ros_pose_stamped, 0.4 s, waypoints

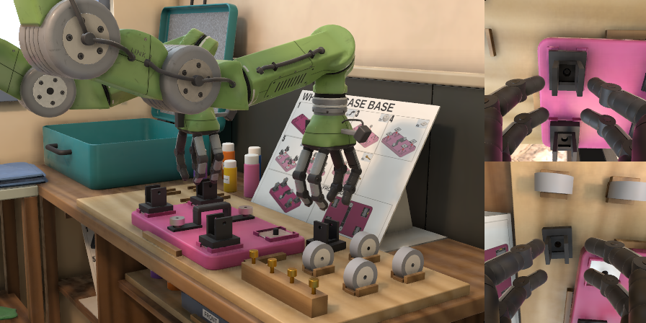R 589 -155 115, -1 -1 -100, -99 -11 1, 39, tips 18 -27 146, 18 27 146, -18 28 146, -18 -28 146. L 504 158 110, 1 0 -100, -1 -100 0, 42, tips 18 30 147, 18 -28 147, -18 -25 146, -18 25 145. Base. Camera -167 -1060 404, 53 83 -19, 84 -54 0
right_pose: {position: {x: 0.5885, y: -0.1546, z: 0.1152}, orientation: {x: 0.745, y: -0.668, z: 0.000, w: 0.006}}
right_gripper: {position: 0.0389}
right_thumb: {thumb_x: 0.0185, thumb_y: -0.0275, thumb_z: 0.1463}
right_index: {index_x: 0.0184, index_y: 0.0274, index_z: 0.1463}
right_middle: {middle_x: -0.0184, middle_y: 0.0277, middle_z: 0.1464}
right_ring: {ring_x: -0.0184, ring_y: -0.0278, ring_z: 0.1463}
left_pose: {position: {x: 0.5038, y: 0.1575, z: 0.1100}, orientation: {x: 1.000, y: -0.005, z: 0.003, w: 0.002}}
left_gripper: {position: 0.0420}
left_thumb: {thumb_x: 0.0182, thumb_y: 0.0295, thumb_z: 0.1468}
left_index: {index_x: 0.0184, index_y: -0.0285, index_z: 0.1473}
left_middle: {middle_x: -0.0184, middle_y: -0.0249, middle_z: 0.1458}
left_ring: {ring_x: -0.0184, ring_y: 0.0248, ring_z: 0.1452}
base: {forward: 0.0000, left: 0.0000, turn_left: 0.000}

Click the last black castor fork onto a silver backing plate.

right_pose: {position: {x: 0.5971, y: -0.1238, z: 0.1115}, orientation: {x: 0.749, y: -0.662, z: -0.002, w: 0.003}}
right_gripper: {position: 0.0392}
right_thumb: {thumb_x: 0.0185, thumb_y: -0.0277, thumb_z: 0.1463}
right_index: {index_x: 0.0184, index_y: 0.0272, index_z: 0.1465}
right_middle: {middle_x: -0.0184, middle_y: 0.0280, middle_z: 0.1465}
right_ring: {ring_x: -0.0184, ring_y: -0.0281, ring_z: 0.1464}
left_pose: {position: {x: 0.4992, y: 0.2181, z: 0.1413}, orientation: {x: 1.000, y: -0.005, z: 0.000, w: 0.002}}
left_gripper: {position: 0.0431}
left_thumb: {thumb_x: 0.0181, thumb_y: 0.0295, thumb_z: 0.1463}
left_index: {index_x: 0.0184, index_y: -0.0294, index_z: 0.1463}
left_middle: {middle_x: -0.0184, middle_y: -0.0284, middle_z: 0.1461}
left_ring: {ring_x: -0.0184, ring_y: 0.0287, ring_z: 0.1462}
base: {forward: 0.0001, left: -0.0001, turn_left: 0.000}
